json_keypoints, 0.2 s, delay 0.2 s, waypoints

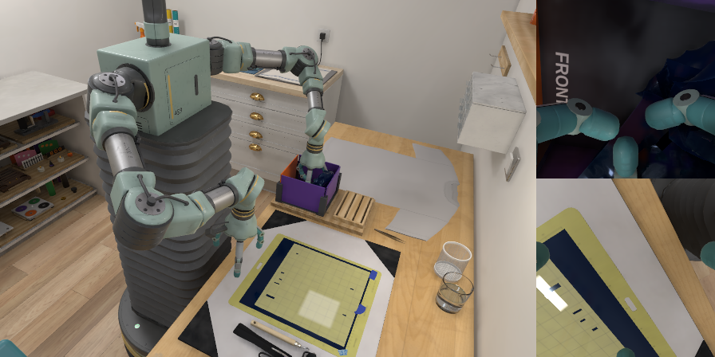R 374 -174 872, -9 0 -100, -46 89 4, 125, tips 0 -71 147, 61 35 147, -61 35 146. L 420 318 828, 0 0 -100, 78 63 0, 18, tips 0 25 131, 12 -7 127, -11 -6 127. Base. Camera 725 -817 1616, -32 77 -56, 91 42 5
{"right": {"points": [384.8, -174.6, 991.3, 407.6, -238.4, 868.7, 340.8, -110.4, 874.9], "thumb": [0.0, -70.7, 146.7], "index": [60.7, 34.7, 146.9], "middle": [-60.7, 35.1, 146.4]}, "left": {"points": [420.7, 318.5, 947.5, 435.2, 330.2, 827.5, 405.3, 306.3, 827.6], "thumb": [0.0, 24.5, 131.3], "index": [12.1, -7.1, 126.6], "middle": [-11.2, -6.4, 126.7]}, "base": [0.0, 0.0, 0.000]}

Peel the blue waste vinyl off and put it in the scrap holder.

{"right": {"points": [384.7, -174.6, 991.3, 407.8, -238.5, 868.7, 340.7, -110.1, 874.9], "thumb": [0.0, -70.9, 146.6], "index": [61.1, 34.8, 146.8], "middle": [-61.0, 35.4, 146.3]}, "left": {"points": [420.8, 318.3, 1006.8, 443.9, 337.0, 886.8, 397.3, 299.7, 886.9], "thumb": [0.0, 28.1, 132.3], "index": [24.3, -13.7, 132.4], "middle": [-24.6, -13.8, 132.3]}, "base": [0.0, -0.4, 0.000]}
